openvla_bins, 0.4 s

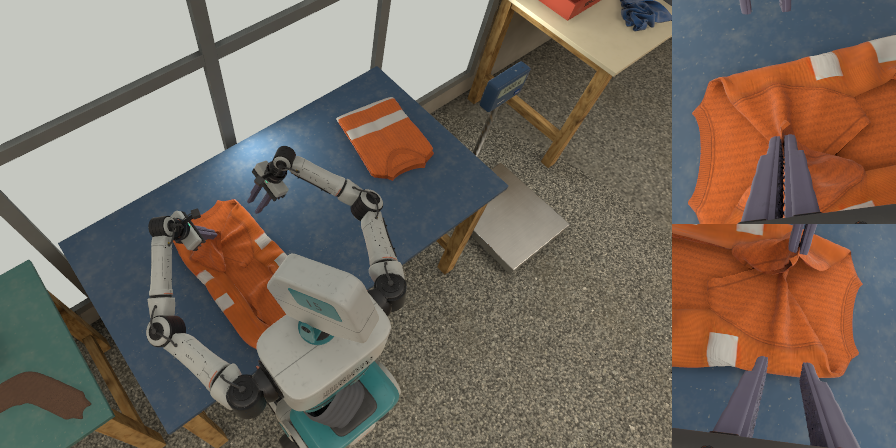R -281 -66 1800, -46 54 71, -60 -78 19, 36. L -423 36 1765, 34 10 94, 61 73 -30, 3. Base. Camera 1684, 3 -49 -87

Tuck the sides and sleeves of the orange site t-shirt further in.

139 121 129 132 129 128 71 136 125 137 127 125 130 0 128 128 128
